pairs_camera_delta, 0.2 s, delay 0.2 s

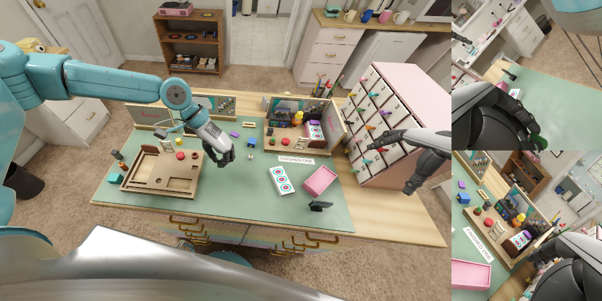R 377 35 378, 0 59 81, -10 -80 59, 96, tips 15 -12 123, 21 106 124, 4 106 125. L -20 30 496, 1 59 81, -92 -32 24, 5, tips 15 -36 124, 24 -58 125, 7 -56 125. Base. Head 14 54. Camera 523, 0 -59 -81

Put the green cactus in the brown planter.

R: position x=+0 y=-1 z=+0 | L: position x=-70 y=-36 z=+36 rotation rx=+0.0 ry=-1.4 rz=-1.1 grip=-5 thumb thumb_x=+1 thumb_y=-9 thumb_z=-3 index index_x=-1 index_y=+5 index_z=-1 middle middle_x=+0 middle_y=+3 middle_z=-2
